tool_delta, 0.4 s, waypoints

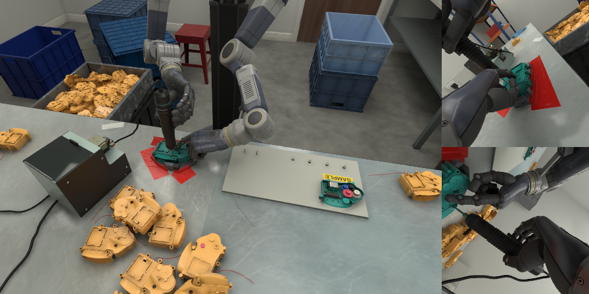R -136 422 530, -38 13 -92, 92 14 -36, 37, tips 20 22 125, 22 75 126, 3 72 126, -13 69 122, -27 76 109. L -77 592 544, -37 93 1, 93 37 -4, 0, tips 32 -78 95, 29 -110 122, 5 -40 64, -10 -37 59, -22 -37 54. Base. Camera 611, 0 71 70, 100 0 0

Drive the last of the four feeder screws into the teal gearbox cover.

R509501501500500500481t499532490i499484496m501490497r501497499l500492500 L501504506496500500500t501500500i499513504m500500500r500500500l500500500 B500500500
